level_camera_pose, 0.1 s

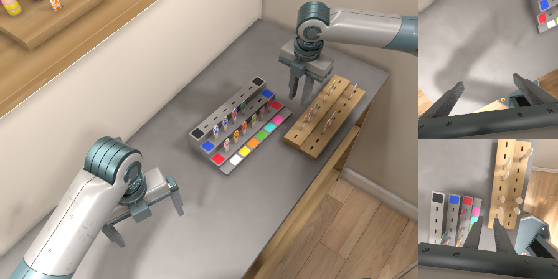R 189 804 685, 0 100 0, 75 1 -66, 28. L -189 739 293, 0 100 0, 88 0 48, 128. Base. Camera 952, -7 82 57, 100 8 0
R547701421500600500575501434028 L453685323500600500588500548128 B500500500

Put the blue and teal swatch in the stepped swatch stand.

R563703419500600500577500436028
